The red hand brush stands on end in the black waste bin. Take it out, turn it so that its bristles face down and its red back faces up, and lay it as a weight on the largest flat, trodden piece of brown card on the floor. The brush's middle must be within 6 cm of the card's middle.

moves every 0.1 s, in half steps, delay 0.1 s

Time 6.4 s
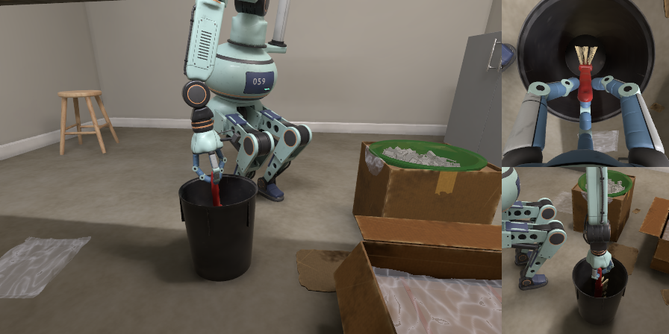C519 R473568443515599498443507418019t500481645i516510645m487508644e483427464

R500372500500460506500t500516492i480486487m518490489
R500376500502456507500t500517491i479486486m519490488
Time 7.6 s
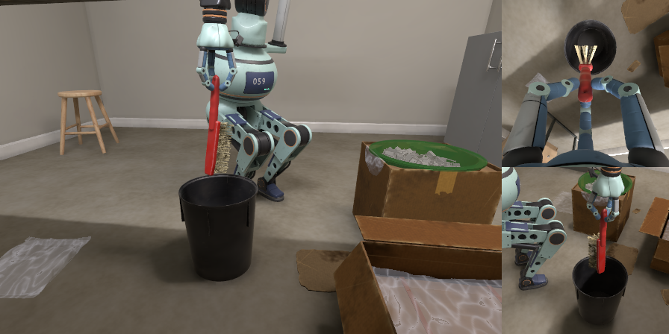C519 R479503443493600505539507408019t500481645i516509645m487508644e501369483

R575482500493456515500
R584492501491454510500
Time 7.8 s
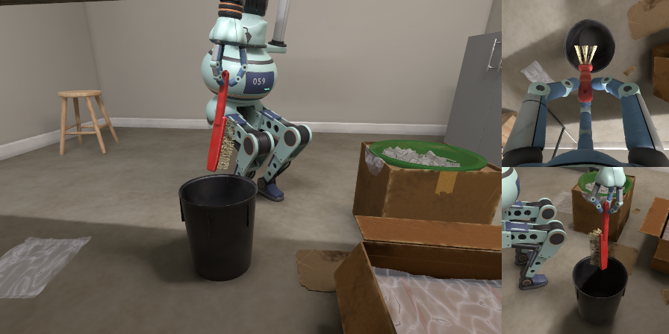C519 R486500443486599502553509416019t500481645i516509645m487508644e507366486

R590500500492454504500
R594506502496452499500
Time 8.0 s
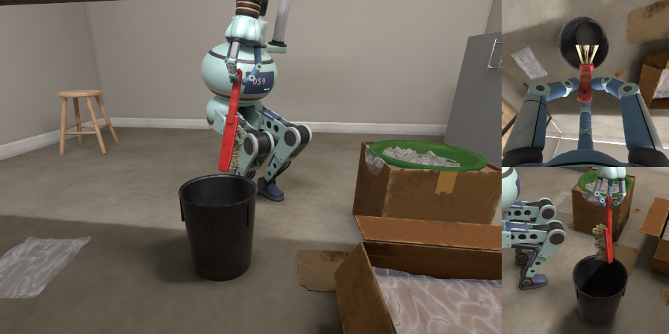C519 R495500443483598496567508426019t500481645i516509645m487508644e513364489

R594514502497452497500t500517491i480485486m517490489
R590528500495454494500
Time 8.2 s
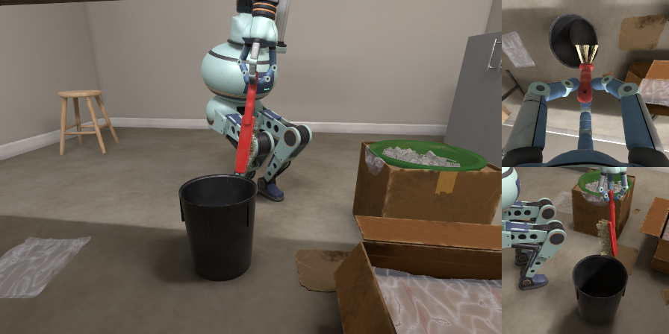C519 R506501443485598491579507440019t500481645i516509645m487508644e518363490

R587542502496454492500
R585556501494454492500
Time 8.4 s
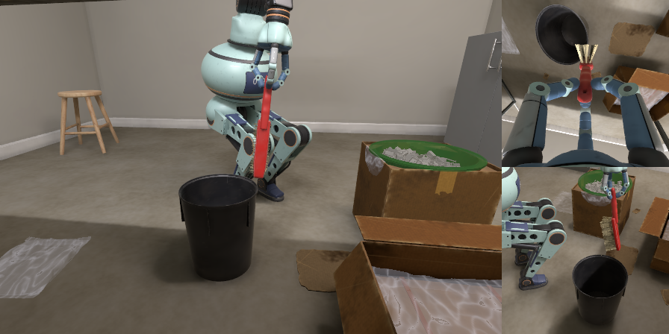C519 R516504443488599487589505455019t500481645i516509644m487508644e522365490

R584566501492454493500
R584576501490454493500
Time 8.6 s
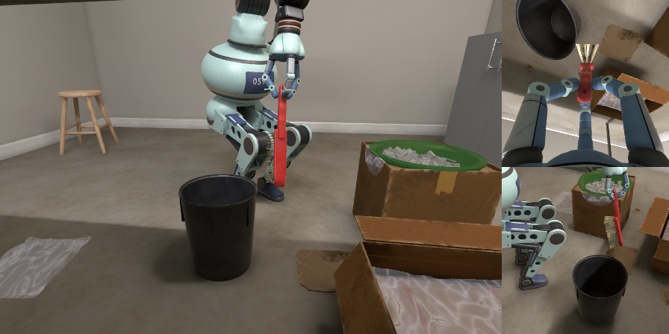C519 R525511443493598484596502471019t500481645i516509644m487508644e526369488

R587582502488456490500
R589586502486462490500
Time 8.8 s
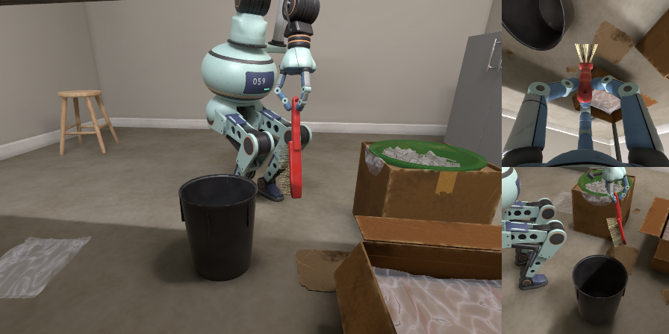C519 R535520442499598479599498488019t500481645i516509644m487508644e530375484

R589588504487470488500
R584592501486482485500
